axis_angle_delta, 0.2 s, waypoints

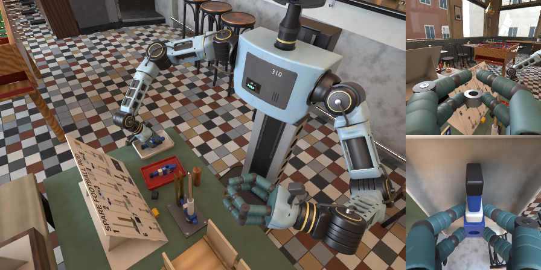R 374 -356 29, -53 8 -85, -16 -99 0, 18, tips 18 -16 130, 19 18 131, -19 18 130, -19 -16 131. L 525 205 410, 43 -90 0, -90 -43 0, 4, tips 19 11 129, 19 -9 128, -19 -18 131, -19 19 131. Base. Camera 768 351 847, -51 -50 -70, -72 69 3

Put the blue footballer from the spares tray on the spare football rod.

right position: 0.0 0.0 0.0; rotation: 1.00 0.05 0.05 0.1; gripper: 0.3; thumb: 0.0 1.5 -0.6; index: 0.0 -2.6 -1.3; middle: 0.0 -2.6 -1.3; ring: 0.0 2.6 -1.3
left position: 0.0 0.0 0.0; gripper: 0.3; thumb: 0.0 0.0 0.0; index: 0.0 0.0 0.0; middle: 0.0 0.9 -0.3; ring: 0.0 -0.9 -0.3
base: 0.0 0.0 0.0
